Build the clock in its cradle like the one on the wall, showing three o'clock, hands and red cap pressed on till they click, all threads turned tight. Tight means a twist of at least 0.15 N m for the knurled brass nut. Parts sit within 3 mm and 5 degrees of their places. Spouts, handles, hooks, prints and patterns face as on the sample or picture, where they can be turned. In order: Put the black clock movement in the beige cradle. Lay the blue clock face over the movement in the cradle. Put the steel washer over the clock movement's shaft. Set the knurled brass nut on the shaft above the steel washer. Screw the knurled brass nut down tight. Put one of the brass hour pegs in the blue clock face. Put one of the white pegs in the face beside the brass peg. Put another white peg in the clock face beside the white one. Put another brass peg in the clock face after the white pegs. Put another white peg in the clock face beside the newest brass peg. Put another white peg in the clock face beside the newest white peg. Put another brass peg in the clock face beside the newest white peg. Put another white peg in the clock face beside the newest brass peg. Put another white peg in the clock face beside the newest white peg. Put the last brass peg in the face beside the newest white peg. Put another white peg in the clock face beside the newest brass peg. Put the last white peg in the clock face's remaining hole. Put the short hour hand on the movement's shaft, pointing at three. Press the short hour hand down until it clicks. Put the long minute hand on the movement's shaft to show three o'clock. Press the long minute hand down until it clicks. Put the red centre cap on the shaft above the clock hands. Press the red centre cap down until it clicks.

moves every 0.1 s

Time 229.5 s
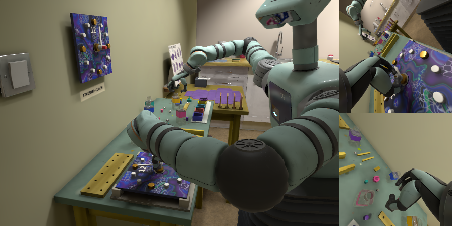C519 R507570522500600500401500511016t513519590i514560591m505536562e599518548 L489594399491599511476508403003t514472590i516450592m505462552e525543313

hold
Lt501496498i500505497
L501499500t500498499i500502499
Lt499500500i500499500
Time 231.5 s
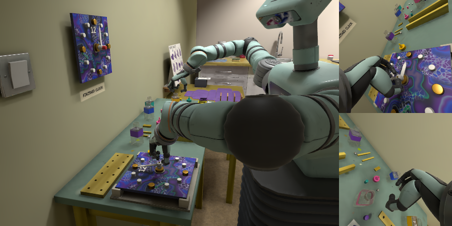C519 R507570522500600500401500511016t513519590i514560591m505536562e599518548 L490592398501600499568499427007t515475590i515446592m505463562e527527313

L500499500500448501500
L500498500500446501500
L501497500500445501500
L502498499500444501500
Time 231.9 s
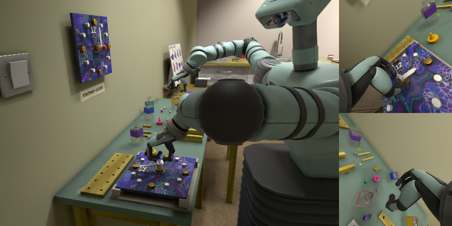C519 R507570522500600500401500511016t513519590i514560591m505536562e599518548 L490591398501600501600499500007t515475590i515446592m505463562e520525324

L501499499499449501500
L501499500498459500500
L501500500499467500500e494481539
Re497500500 L503502500499471499500e503461549
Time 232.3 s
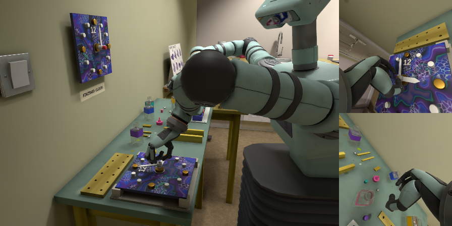C519 R507570522500600500401500511016t513519590i514560591m505536562e599518548 L490592399501600501583499556007t515475590i515446592m505463562e515517343

L502500499499479500500e510455548
L500498499500490501500e508475527
L500500499
L500500498
